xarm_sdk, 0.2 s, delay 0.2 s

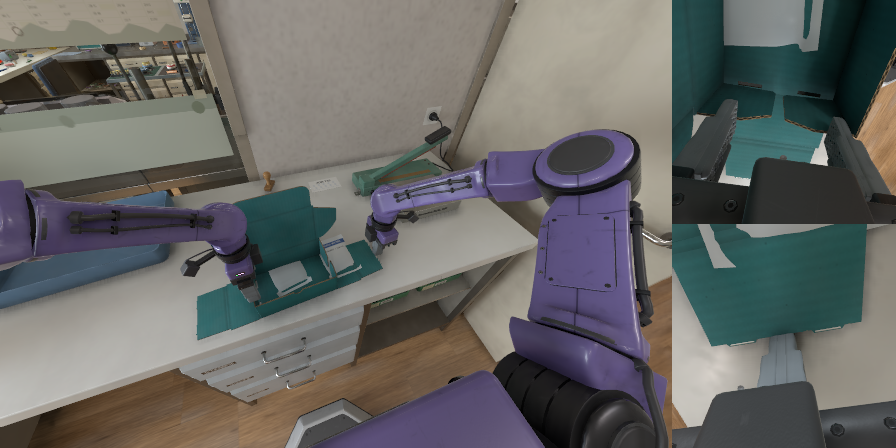R 497 -290 14, -1 -1 -100, 100 7 -1, 0. L 466 83 83, -1 0 -100, -100 -6 1, 78. Base. Camera 122 -27 598, 65 -22 -72, -32 -95 0
right.set_servo_cartesian([497.5, -290.1, 14.4, -179.7, 0.4, 94.2])
right.set_gripper_position(0)
left.set_servo_cartesian([466.4, 83.3, 83.4, 179.6, 0.1, -86.5])
left.set_gripper_position(705)
base.move(0.0, 0.0, 0.0)

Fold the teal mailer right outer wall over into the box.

right.set_servo_cartesian([499.1, -283.1, 32.1, -179.8, -5.0, 94.2])
right.set_gripper_position(6)
left.set_servo_cartesian([467.9, 84.0, 73.3, 178.9, -0.1, -86.7])
left.set_gripper_position(710)
